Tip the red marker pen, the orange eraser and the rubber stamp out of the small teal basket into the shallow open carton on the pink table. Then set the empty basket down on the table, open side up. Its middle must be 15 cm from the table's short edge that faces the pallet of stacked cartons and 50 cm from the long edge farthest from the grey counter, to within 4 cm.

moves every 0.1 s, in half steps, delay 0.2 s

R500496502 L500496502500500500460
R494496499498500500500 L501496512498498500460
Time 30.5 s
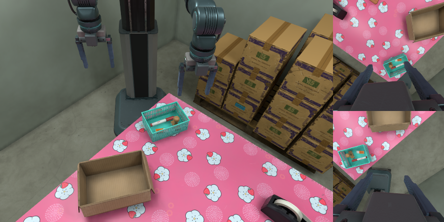C549 R444627409500600500401500489080e440564434 L526627379501600500400501490080e523564404

R486496496494502499500 L501496526494496499460
R475496493490504499500 L501496544490492497460
R465494490486506498500 L501494561486490496471
R457494487484508498500 L500494570484488496500
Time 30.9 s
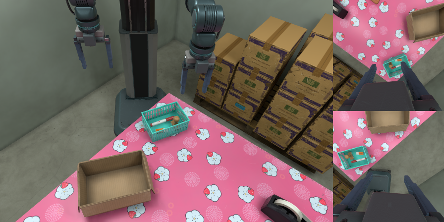C549 R442627408500600498400500490080e439564435 L526627382501600498401501488054e522564407

R454492484482508498500 L501492577482486496500
R452490484480508500500 L502490581482486496500
R449490486480508500500 L502490583482486496500
R449488488480508500500 L502488583483486494500
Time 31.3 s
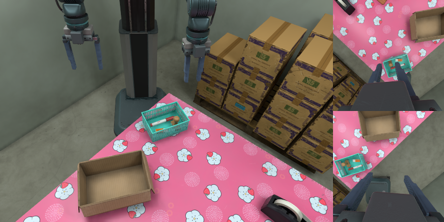C549 R434627405501599486400501495080e431564438 L526627397505599486402502479033e521564427

R447488488480508500500 L502488583481486494500
R449486488482508502500 L502486583480486496500
R449484490482508502500 L504484583482484496500
R451484492482506502500 L505484579482486496500
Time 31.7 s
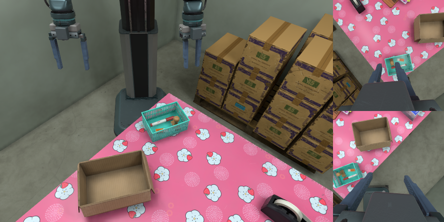C549 R423625402500596472400501501080e423564444 L527625414510596474405502469033e518564452

R454484494484506502500 L501486571484488496500
R464486498488506501500 L501488559488490497500
R476488499490504501500 L501488542490492497500
R486492500494502501500 L503492527
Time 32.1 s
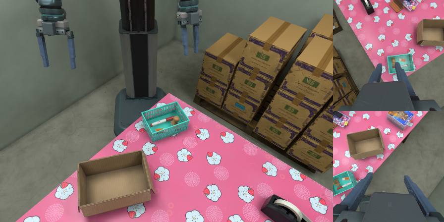C549 R413622400498592461400500506080e416564449 L527622429516592464408500460033e515564475

R494496501
hold
hold
hold
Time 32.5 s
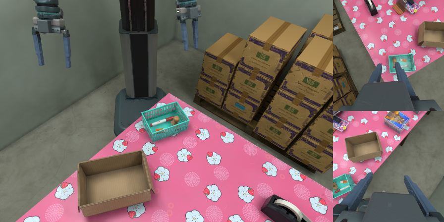C549 R410621399497591458400500507080e413564451 L528621434518590461409500458033e514564483

hold
L500498504
R502498504 L499498506
hold
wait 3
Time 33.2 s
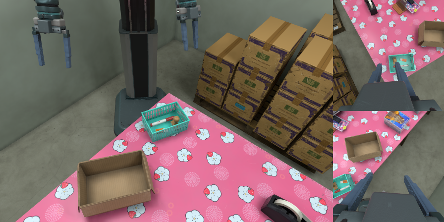C549 R410621399497591458400500507080e414564451 L528621434518591462409500458033e514564483

R500502504 L500502502
R500508504e500512502 L500508502e498512502
R500518502e500520502 L500518502e498520502
R500526502e500528500 L500526502e500528502
R500534502e500536500 L500534502e500536502
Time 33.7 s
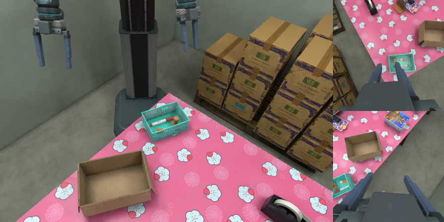C549 R410623400497591458400500507080e414565451 L528623434518591462409500458033e514565483

R500540502e500540500 L500540502e500540500
R500548502e498544496 L502546504e500544498
R500554502e499546494 L502554502e503546494
R500554502e499546494 L500554502e503546494
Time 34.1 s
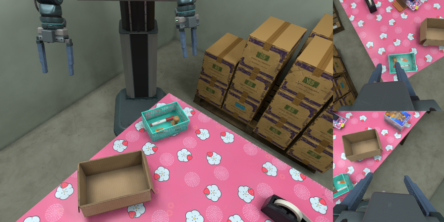C549 R410631399497591458400500507080e413572451 L528631434518591462409500458033e514572483

R500554502e500546496 L500554502e500546496
R500554504e500546498 L500554504e500546500
R500552504e500546500 L500552502e500546500
R502554502e500546498 L500554502e500546498
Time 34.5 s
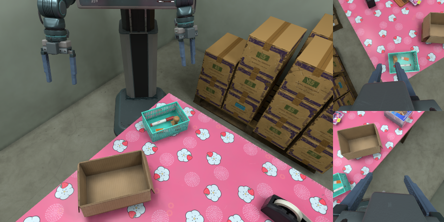C549 R410641399497591459400500507080e413582450 L528641434517591463409500458033e514582482

R502552502e500546498 L500552502e500546500
R500552502e500546500 L502552502e500546500
R500552502e500546500 L502552502e500546500
R500554502e500546498 L500554502e500546500
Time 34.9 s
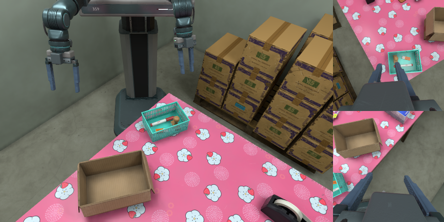C549 R410651400497591459400500507080e413592450 L528651434517591463409500458033e514592482

R500554502e500546498 L500554502e500546500
R500554502e500546500 L500554504e500546500
R500554502e500546500 L500554504e500546500
R500550504e500546502 L500550502e498546502
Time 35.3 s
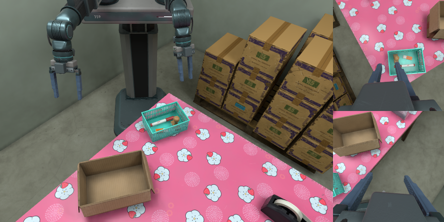C549 R410661399497591460400500507080e413602450 L528661434517591463409500458033e514602482

R500550502e500546502 L500550502e498546500
R500554502e500546498 L500554502e500546498
R502554502e500546498 L500554502e500546498
R502552502e500546500 L502552502e500546500
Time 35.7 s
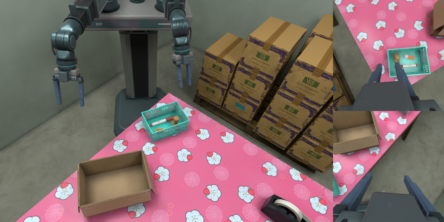C549 R410671400497591459400500507080e413612450 L528671434517591463409500458033e514612482

R500552502e500546500 L502552502e500546500
R500550502e500546500 L500550502e500546500
R500554502e500546498 L500554502e500546498
R500552502e500546500 L500552502e500546500
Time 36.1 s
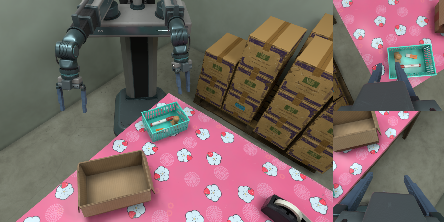C549 R410681400497591459400500507080e413622450 L528681434517591463409500458033e514622482

R500552502e500546500 L500552502e500546500
R500552502e500546500 L500552502e498546500
R500552502e500546500 L500552502e500546500
R500550502e500546502 L500550502e500546502
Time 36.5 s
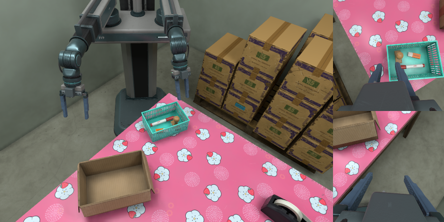C549 R410691400497591459400500507080e413632450 L528691434517591463409500458033e514632482

R500544502e499546506 L500542502e497546506
R500534502e501540508 L500534502e497540508
R500522502e502528504 L500522502e498528504
R500512502e500514502 L500512502e500514500
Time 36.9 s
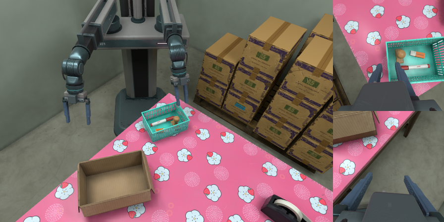C549 R410701400497591458400500507080e413642451 L528701434518591462409500458033e514642483

hold
hold
hold
R502500502 L500500502
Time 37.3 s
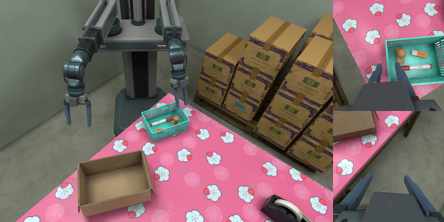C549 R410703400497591458400500507080e413647451 L528703434518591462409500458033e514647483

R502512502e500516500 L500512500e500516500
R500530502e500532500 L502530500e500532500
R500546500e498544498 L502544502e500544498
R500554500e499548494 L500554502e500548496
R500556502e499546494 L500556502e501546494
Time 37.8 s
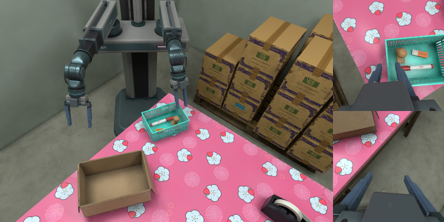C549 R410706400497591458400500507080e413649451 L528706434518591462409500458033e514649483

R500554502e500546496 L500554502e500546496
R500550502e500546500 L500550502e500546500
R500540502e501546508 L500540502e497546508
R500522502e501530508 L500522502e497530508
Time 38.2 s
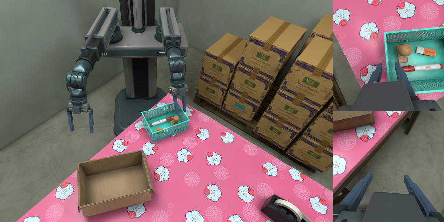C549 R410717400497591459400500507080e413660450 L528717434517591463409500458033e514660482

hold
hold
L500496502500500500468
hold
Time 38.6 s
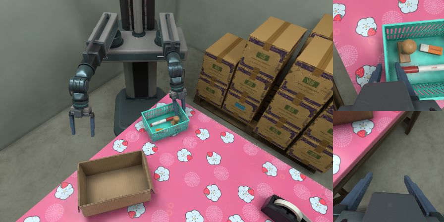C549 R410723400497591458400500507080e413666451 L528723434518591462409500458033e514666483

hold
hold
hold
hold
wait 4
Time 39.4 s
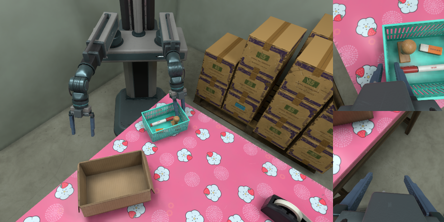C549 R410723400497591458400500507080e413666451 L528723434518591462409500458021e514666483

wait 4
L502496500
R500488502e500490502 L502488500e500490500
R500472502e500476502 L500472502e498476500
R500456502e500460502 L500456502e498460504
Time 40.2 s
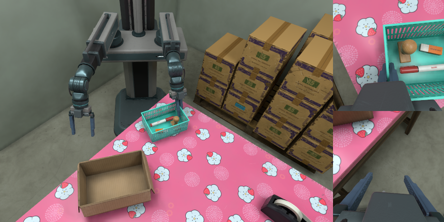C549 R410723400497591458400500507080e413666451 L528723434518591462409500458004e514666483

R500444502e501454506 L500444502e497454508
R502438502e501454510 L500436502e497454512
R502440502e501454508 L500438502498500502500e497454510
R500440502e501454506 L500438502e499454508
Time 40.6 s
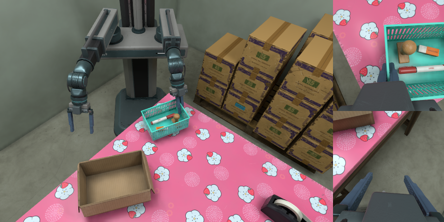C549 R410715399497590457400500507080e413659451 L528715434519590462409501458007e514659483

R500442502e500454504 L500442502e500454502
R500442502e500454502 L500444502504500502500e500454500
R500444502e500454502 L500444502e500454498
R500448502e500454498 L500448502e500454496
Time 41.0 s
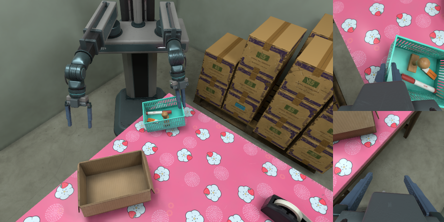C549 R410705400497590456400500507080e414648452 L528705434519589459409500458014e513648484

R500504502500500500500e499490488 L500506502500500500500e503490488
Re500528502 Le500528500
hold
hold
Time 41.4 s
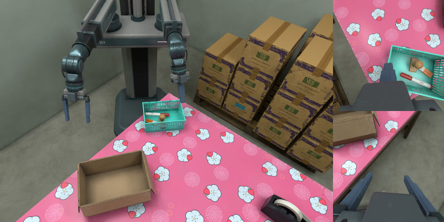C549 R410698400497591458400500507080e413641451 L528697434518590461409500458000e514641483

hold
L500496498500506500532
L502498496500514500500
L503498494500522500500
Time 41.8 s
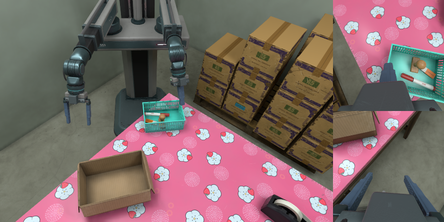C549 R410701400497590456400500507080e414644452 L528701434519590460409500458000e513644484

L503500492502526500500
L503500490502528500500
L503500490502528500500
L503498494500522500500
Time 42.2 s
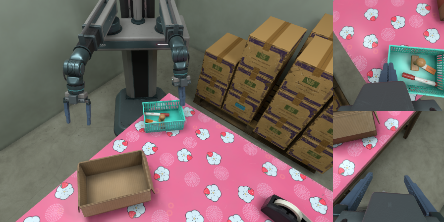C549 R410701400497590456400500507080e414644452 L528701433513590459404500471008e517644483

L502498496500514500500
L500498498500508500500
hold
hold
